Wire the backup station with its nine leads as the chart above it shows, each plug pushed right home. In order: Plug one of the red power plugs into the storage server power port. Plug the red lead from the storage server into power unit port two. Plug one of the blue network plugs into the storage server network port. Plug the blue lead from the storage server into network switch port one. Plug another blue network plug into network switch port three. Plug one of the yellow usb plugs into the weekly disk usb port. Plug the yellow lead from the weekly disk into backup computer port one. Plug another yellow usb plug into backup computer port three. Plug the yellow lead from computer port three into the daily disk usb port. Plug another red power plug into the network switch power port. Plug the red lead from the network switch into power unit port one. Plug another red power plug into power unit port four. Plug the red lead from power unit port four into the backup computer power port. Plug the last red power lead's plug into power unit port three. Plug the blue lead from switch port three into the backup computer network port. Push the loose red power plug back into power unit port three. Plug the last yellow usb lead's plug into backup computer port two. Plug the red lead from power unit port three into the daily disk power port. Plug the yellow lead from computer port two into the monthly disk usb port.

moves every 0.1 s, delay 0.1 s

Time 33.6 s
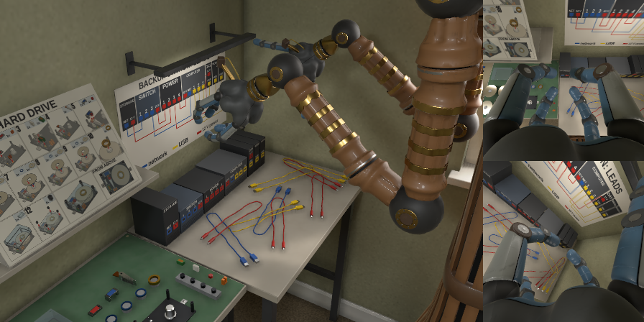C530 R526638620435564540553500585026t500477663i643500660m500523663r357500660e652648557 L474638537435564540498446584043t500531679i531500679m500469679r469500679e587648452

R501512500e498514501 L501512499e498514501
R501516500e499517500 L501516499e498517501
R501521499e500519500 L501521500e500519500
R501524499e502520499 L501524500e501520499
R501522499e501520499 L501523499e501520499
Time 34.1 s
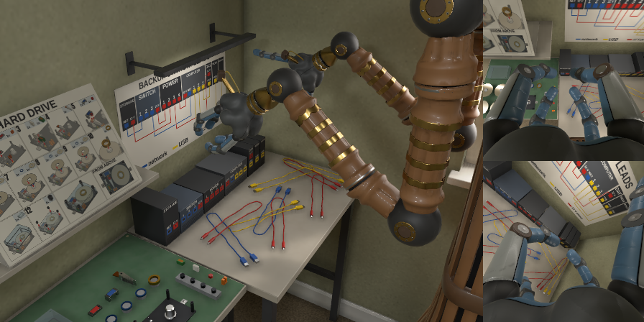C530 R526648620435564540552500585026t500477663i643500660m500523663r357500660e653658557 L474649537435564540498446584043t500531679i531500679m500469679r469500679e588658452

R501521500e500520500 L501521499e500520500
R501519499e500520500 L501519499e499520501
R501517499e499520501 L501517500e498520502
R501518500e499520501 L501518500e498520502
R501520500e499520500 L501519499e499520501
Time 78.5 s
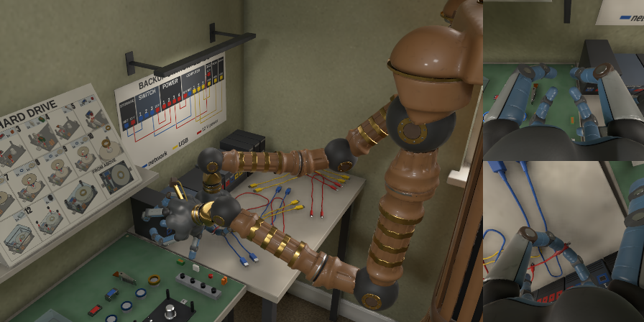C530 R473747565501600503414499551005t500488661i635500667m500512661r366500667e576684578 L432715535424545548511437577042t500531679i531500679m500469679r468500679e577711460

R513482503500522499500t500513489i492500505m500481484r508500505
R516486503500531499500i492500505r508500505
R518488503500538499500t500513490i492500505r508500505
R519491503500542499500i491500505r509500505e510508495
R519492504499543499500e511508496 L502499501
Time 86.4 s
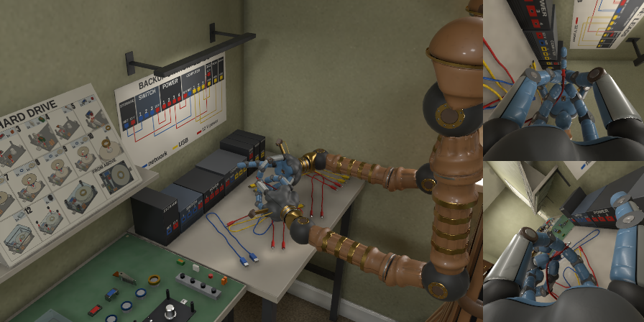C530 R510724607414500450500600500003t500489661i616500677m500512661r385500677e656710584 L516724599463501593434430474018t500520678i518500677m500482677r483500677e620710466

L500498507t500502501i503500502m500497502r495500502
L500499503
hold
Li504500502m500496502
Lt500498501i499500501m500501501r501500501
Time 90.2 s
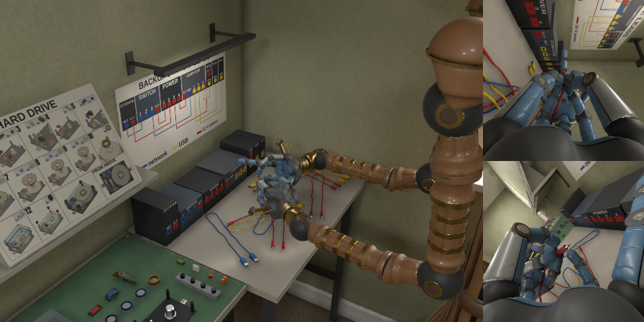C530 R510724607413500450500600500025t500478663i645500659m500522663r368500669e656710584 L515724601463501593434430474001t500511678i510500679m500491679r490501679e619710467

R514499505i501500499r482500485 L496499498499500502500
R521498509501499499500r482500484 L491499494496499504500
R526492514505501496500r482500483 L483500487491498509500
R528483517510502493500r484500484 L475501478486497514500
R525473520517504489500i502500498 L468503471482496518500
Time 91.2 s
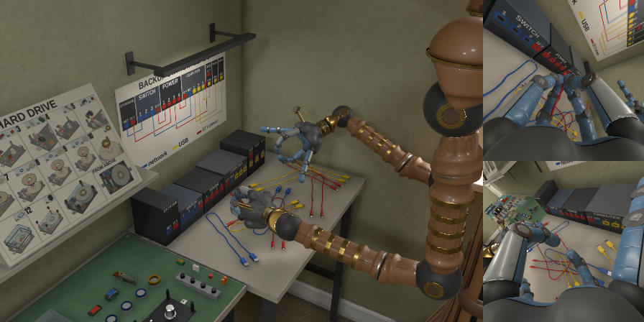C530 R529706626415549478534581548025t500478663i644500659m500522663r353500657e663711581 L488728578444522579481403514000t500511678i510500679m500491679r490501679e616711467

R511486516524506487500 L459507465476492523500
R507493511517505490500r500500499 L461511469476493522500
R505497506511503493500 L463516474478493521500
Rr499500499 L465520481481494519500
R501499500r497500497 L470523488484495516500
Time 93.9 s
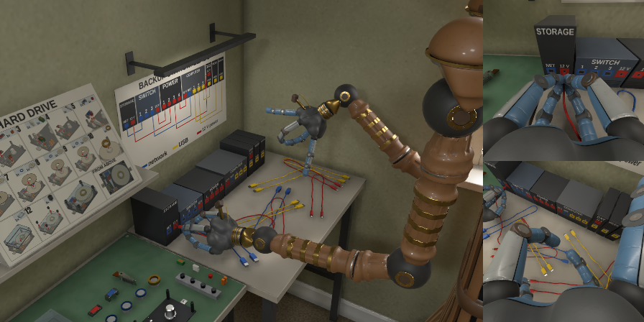C530 R534702634426567505552553567025t500478663i644500659m500522663r354500658e659711582 L452743560413519545521431569001t500511679i510500679m500491679r490501679e602711477

L499499501
L497499502
L497499502
L497499502500500501500
L497500502t500487492i479500486m500520487
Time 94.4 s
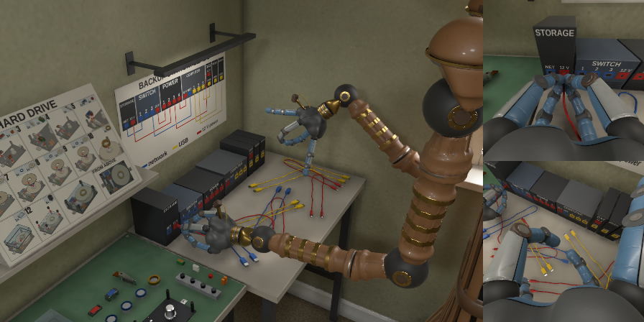C530 R534702634426567505552553567025t500478663i644500659m500522663r354500658e659711582 L450743561413519545521431569001t500511679i510500679m500491679r490501679e600711478

L496500502t500485491i476500484m500523485r522499485
L495500503t500483490i474500483m500525483r525499484
L494500503t500482489i473501481m501527481r526499482
L492500504
L491499505t500483489
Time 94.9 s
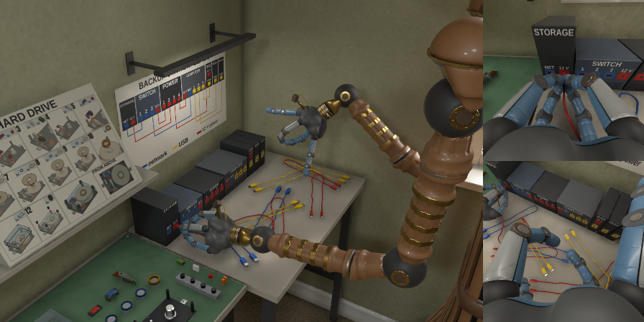C530 R534701634426567505552553567025t500478663i644500659m500522663r354500658e659711582 L449743561413519545521431570000t500511678i509499679m499491679r490501679e599711478

L491498505
L490498505500500500500
L490498505
hold
L500499500
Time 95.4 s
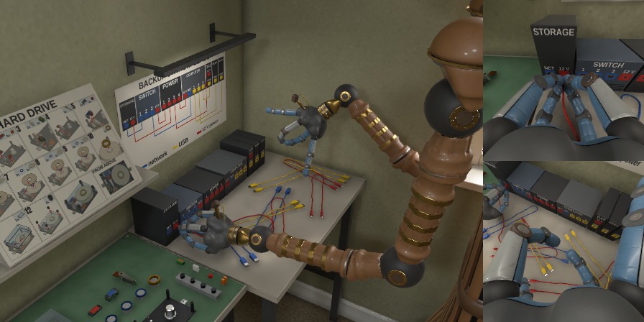C530 R534702634426567505552553567025t500478663i644500659m500522663r354500658e659711582 L448744562413519545521431570000t500510678i509498679m499491679r490500679e598711478

hold
hold
hold
L499498502
hold
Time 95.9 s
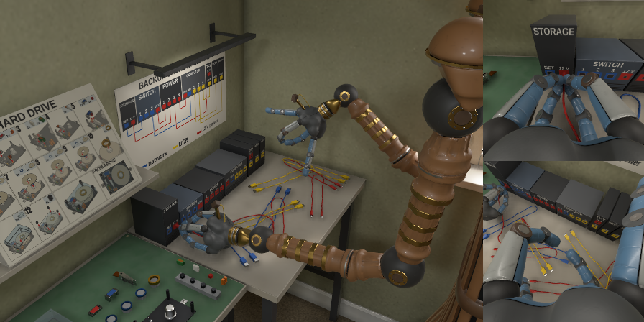C530 R534702634426567505552553567025t500478663i644500659m500522663r354500658e659711582 L449744562413519545521431569000t500510678i509498679m499491679r490500679e598711478

L501499499
hold
hold
hold
R497499494503497498500t500503500i502500498m500497500 Lt500484490i474501482m501526482r525500483
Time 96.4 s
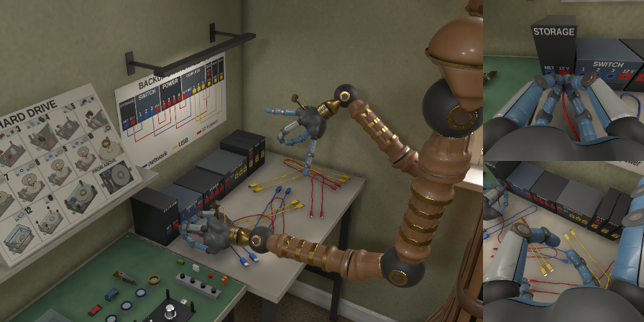C530 R534702634426567505552553567025t500478663i644500659m500522663r354500658e659711582 L449744562413519545521431569000t500511678i509499679m499491679r490500679e599711478

R490499488506492495500t500502499m500497499 Lt500491493i483501488m501517488r516500488
R482499481511486492500t500506496i499500501m500491494r504500503 Lt500502498i500501496m501500496r500500496
R475500474515480489500t500501500i502500498m500499500r500500499 Lt500509501i510501500m501489500r491499500
R469503468517475486500t500504498i501500499m500494497r502500502 L503497499t500510502i512501501m501488501r489499501
R466509464518472485500t500499502i503500497m500502503r497500498 L506494498t500510502i512501502m500487502r489499502
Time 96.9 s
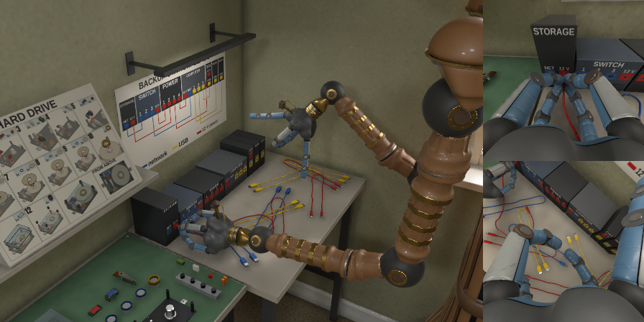C530 R522703622438578500534527590015t500482661i643500661m500517661r356500659e643708586 L449743562413519545521431569014t500518678i516500678m500484678r484500678e599711478

R465518464517471485500t500501499i502500498m500498499r500500501 L509491495t500503500i505501501m500495501r495500501
R467527466515471486500t500504498i499500501m500494497r504500504 L513487492t500502500i503500500m500497500r497500501
R469534468512471488500t500500501i504500497m500500501r500500499 L516481489t500506500i506500500m500494500r494500500
R470539469510472489500t500501500i502500498m500498499r501500501 L516475486500500499500t500509500i509500500m500491500r491500500
R471541470508472490500t500497503i505500496m500505504r496500496 L509470482499501498500
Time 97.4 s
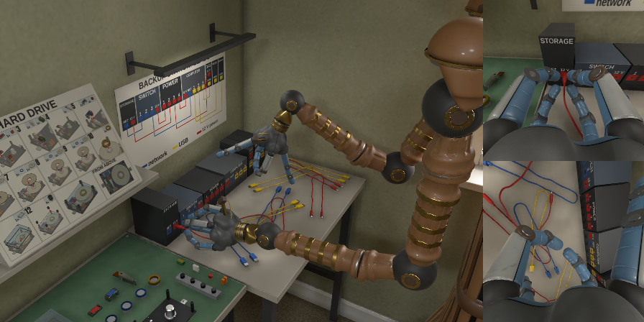C530 R504720603462592495481497598010t500484661i643500661m500514660r359500662e623700588 L456735557413520545520431570033t500527679i526500679m500474679r474500678e608711475

R472541470506472490500i504500496 L499468477497501496500
R474538473505474491500i504500496 L487466472496502492500
R478532478503478493500i502500498r495500496 L477467469495504490500i501500500
R485522485501485496500 L474470470495505490500
R491513490501491498500r496500496 L475477473495504490500
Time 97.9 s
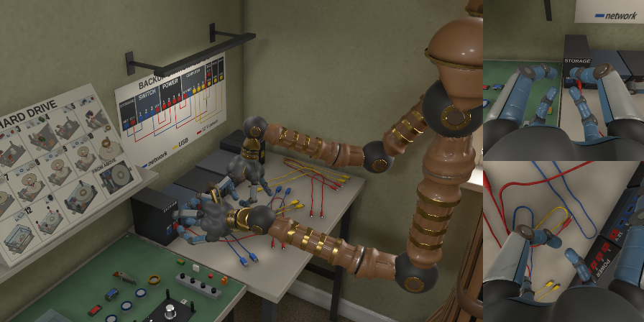C530 R491740590482598491439496579016t500482663i646500657m500517663r355500658e606691589 L448719542420536547514434574042t500531679i531500679m500469679r469500679e602711474

R497505495500496500500r499500499 L482484479496502493500
L488491486497501495500
L495496493
L499498498
L501499500500500500500
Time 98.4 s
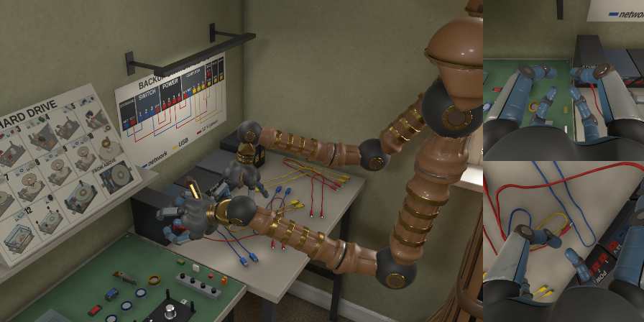C530 R490741588482598490436496577016t500482663i646500657m500518663r354500657e605690589 L442715535424544548511436576042t500531679i531500679m500469679r469500679e593710477

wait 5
L501498501
hold
L501499501
hold
hold
R499503499501501498500t500499500m500501500
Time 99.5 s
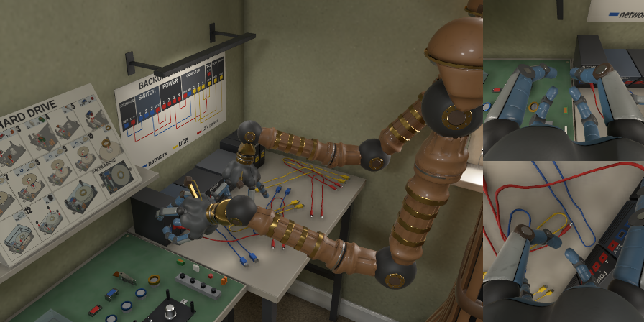C530 R490741588482598490436496577016t500482663i646500657m500518663r354500657e605690589 L441715535424544548511436576042t500531679i531500679m500469679r469500679e593710477

R496507497503502494500
R492512495505504491500
R489515494507505489500
R490518494507505488500
R492518495505505490500
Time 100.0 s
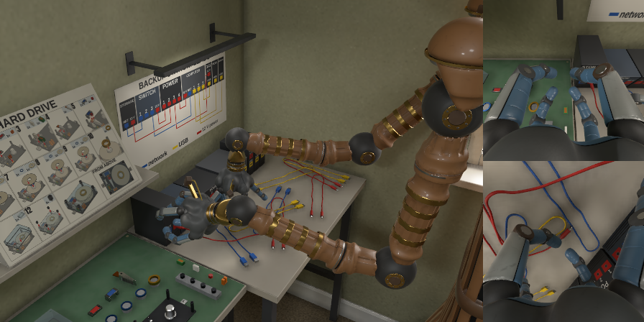C530 R486748586498600499441499581017t500481663i646500657m500518663r354500657e590678586 L441715535424544548511436576042t500531679i531500679m500469679r469500679e593710477

R496515497503503495500
R500510499502501498500
R502507500
R501504500
R500502502
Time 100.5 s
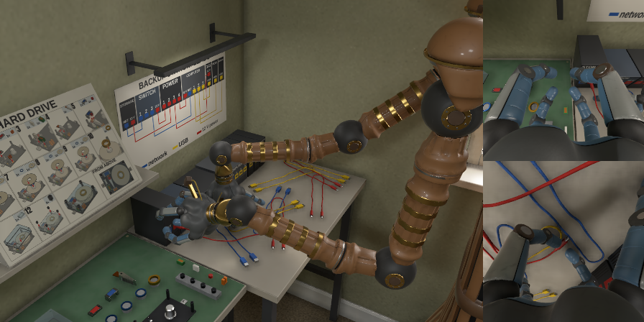C530 R484756585507600504444500583018t500481663i646500657m500518663r354500657e583671584 L442715535424544548511436576042t500531679i531500679m500469679r469500679e593710477

R498499504
R498499505
R498499505
R499502504
R501506502i499500501
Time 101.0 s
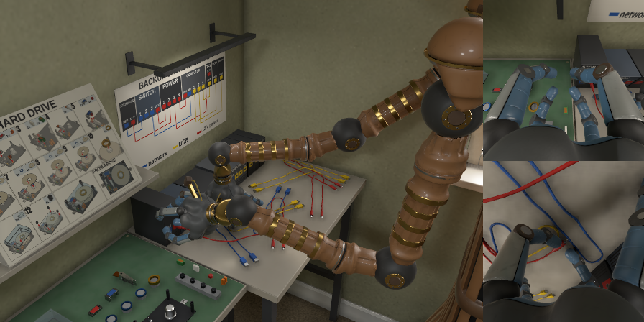C530 R482756587506600504444500583018t500481663i647500657m500518663r354500657e581668584 L441715535424544548511436576042t500531679i531500679m500469679r469500679e593710477

R502506500
R502507500m500497500
R502507500t500499501i499500501m500495500
Rm500495500
Rt500500501m500498498r501500501
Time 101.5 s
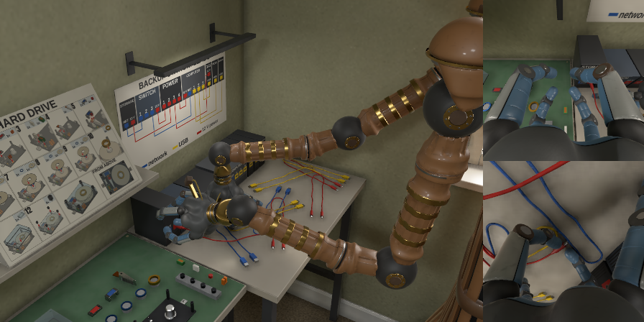C530 R482757587505600503444501583013t500482661i647500657m500515663r354500657e581668585 L442715535424544548511436576042t500531679i531500679m500469679r469500679e593710477

Rt500505498i495500505m500492494r504500504
Rt500510495i493500506m500485488r507500506
Rt500513492i493500506m500481484r508500507
Rt500511493i493501506m500484487r510500508
Ri493501506r507500505
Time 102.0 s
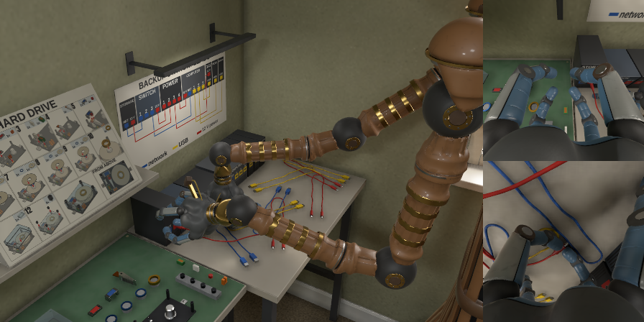C530 R482758587504600502444500583005t500485659i646500658m500510659r362500665e582669585 L442715535424544548511436576042t500531679i531500679m500469679r469500679e593710477

Rm500485488r507500505
Rt500510494
Rr506500504
Rm500485488r505500503
Rm500485489
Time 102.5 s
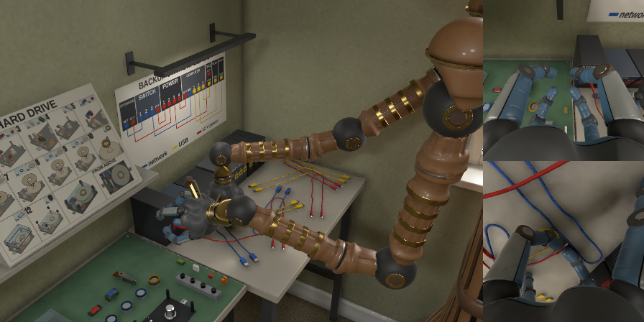C530 R482757587504600502444500583005t500486660i646500658m500510660r368500669e582669585 L442715535424544548511436576042t500531679i531500679m500469679r469500679e593710477

Rt500509494m500486489r504500503
Rr506500504
R504505501m500487490
R504502501t500508495r502500501
R504498501
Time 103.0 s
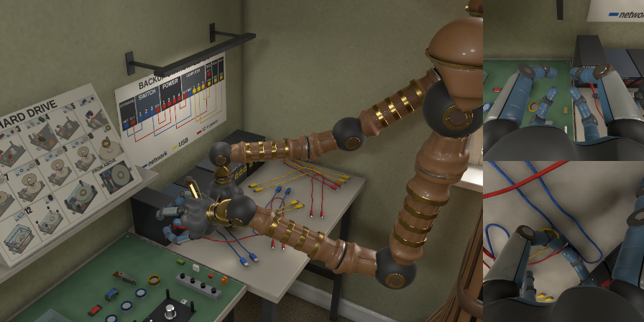C530 R482757587504600503444500583005t500486660i646500658m500510660r370500671e582669585 L442715535424544548511436576042t500531679i531500679m500469679r469500679e593710477

R505491502r502500501
R506483502i492500506m500488491r504500502
R507476502501502499500t500507495i492500506r504500502
R507475502501504499500i492500506m500489492r504500502
R505485501i492500505m500490492r505500502
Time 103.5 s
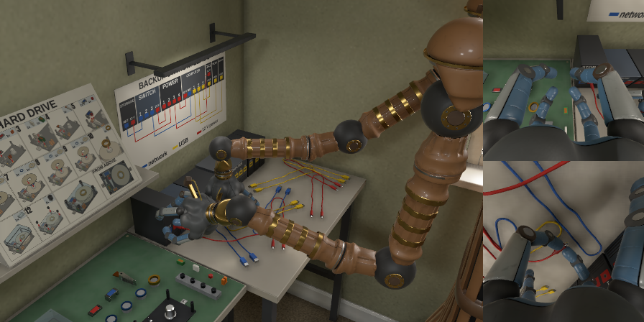C530 R484749588505600504446500584005t500486661i636500665m500510660r375500673e585673586 L442715535424544548511436576042t500531679i531500679m500469679r469500679e593710477

Rt500506496i492500505m500490493r505500502
Ri492500505m500491493r505500502
Ri492500505r505500502
Ri491500505
R503497501500502500500t500507495m500489492r502500501
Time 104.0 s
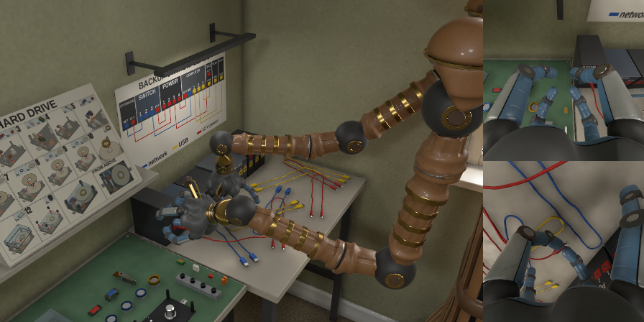C530 R484747588506600504447500585005t500486661i624500673m500510661r383500676e585672586 L441715535424544548511436576042t500531679i531500679m500469679r469500679e593710477

R510489501499510500500t500512491m500482485r499500500
R517481501499519501500t500513490i496500502m500481484r499500500
R523481501500529500500m500480483r501500500
R527485501500537499500t500513490i497500501 L503499501
R528489502498540499500 L508500504503500497500
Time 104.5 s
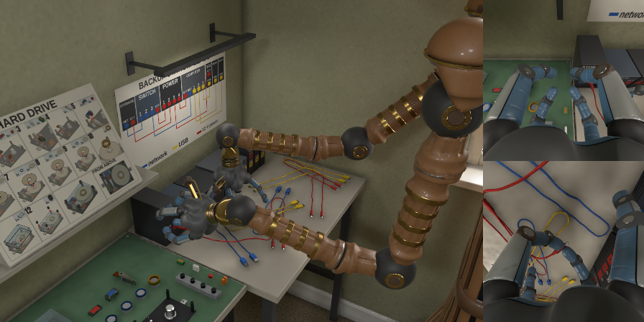C530 R492740588506600501480500598004t500487661i617500676m500510661r384500677e593681584 L442715535424544548511436576042t500531679i531500679m500469679r469500679e593710477

R527492503495541500500 L514501509507501494500
R525494504490540503500 L524501516512503490500
R523496505486538506500 L534503523517503486500
R520498508483536509500 L542505529521504483500
R518500508480533514500 L548506533524505480500
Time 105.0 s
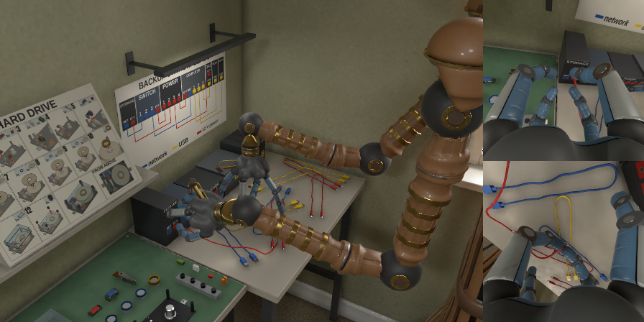C530 R504736590493598481553519583004t500487662i616500677m500510661r384500677e611695582 L454717544435546560499420560042t500531679i531500679m500469679r469500679e599711475

R516500509479529519500 L550506534526505478500
R514499512479525523500 L551507535526505478500
R512496514478518528500 L551508535526506479500
R510494516478511531500 L550508534526505479500
R507492518480506531500 L545507531524505481500
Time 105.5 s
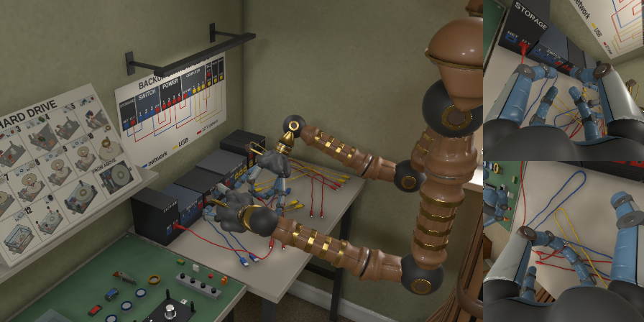C530 R510734595443572459562570536004t500487662i616500677m500510661r384500677e645708581 L483720564458532585466408518042t500531679i531500679m500469679r469500679e612711471

R504491519483503530500 L539507527521504483500
R502490518484501530500 L537507525520504484500
R501489518484501530500 L537507525520504485500
R500489517486501526500 L533506523517503487500
R500490513490501519500 L524504516512502490500
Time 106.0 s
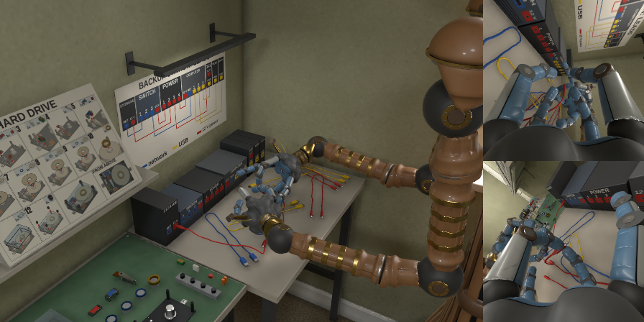C530 R510727604417517447516598508004t500487662i616500677m500510661r384500677e654710582 L505723580470507595438423487042t500531679i531500679m500469679r469500679e621710468

R500493508493501512500 L515502509508502494500
R500497503497501506500 L507500503
hold
hold
hold
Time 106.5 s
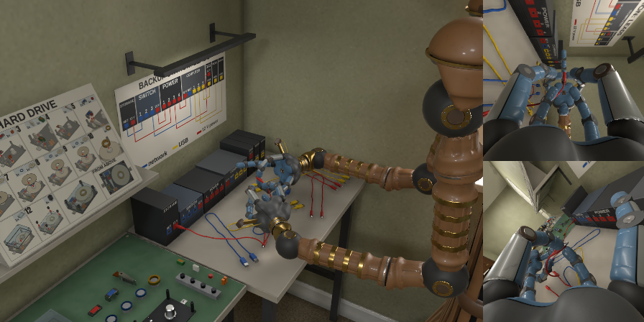C530 R509724607415500447500600500004t500487662i616500677m500510661r384500677e653710583 L510724583472500596432429481042t500531679i531500679m500469679r469500679e622710468

hold
hold
hold
L500500499
R501499499
hold
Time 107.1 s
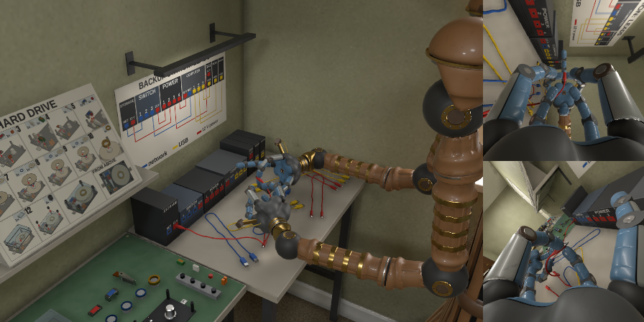C530 R510724607415500447500600500004t500487662i616500677m500510661r384500677e653710583 L510724583473500596432429481042t500531679i531500679m500469679r469500679e621710468

hold
L504498503500499500500t500498500i498500500m500502500r501500500
L507498507500498499500t500495500i495500500m500505500r505500500
L510498513500497499500m500505500
L512498518500496500500t500495500i495500500m500505500r505500500
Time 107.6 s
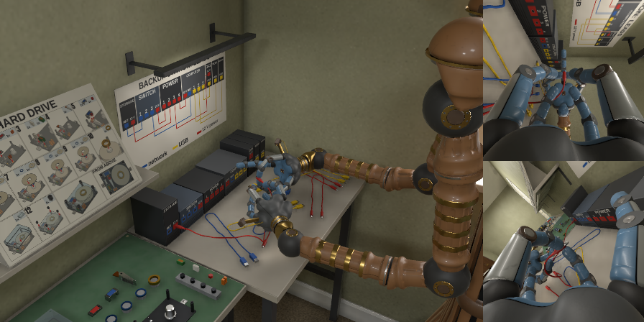C530 R510724607415500447500600500004t500487662i616500677m500510661r384500677e653710583 L512724587470501595432430479035t500527679i528500679m500472679r472500679e623710468

L511498523500496500500t500495500i495500500m500506500r505500500
L508498525t500499500i499500500m500501500r501500500
R500500499 L503498522501499500500t500495498i492500497m500508497r508500497
L500499517t500498500i498500500m500502500r502500500
L499499511500499500500t500496499i495500498m500506498r505500498
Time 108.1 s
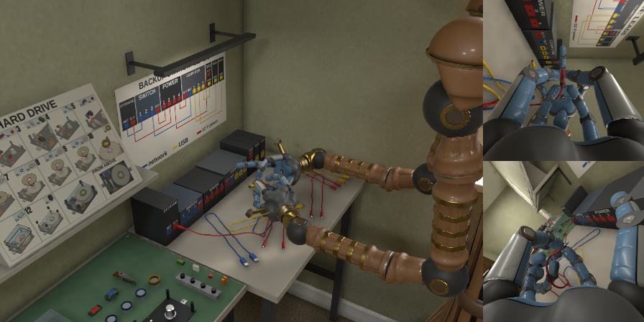C530 R509724607415500447500600500004t500487662i616500677m500510661r384500677e653710583 L515723599466500594433430476022t500521678i521500678m500479678r479500678e621710469

L499499505t500494497i490500495m500510495r509500495
Lt500501501i501500501m500499501r499500501
Lr497500502
Lt500502503i504500504m500496504r495500504
Lt500496500i498500501m500503501r502500501
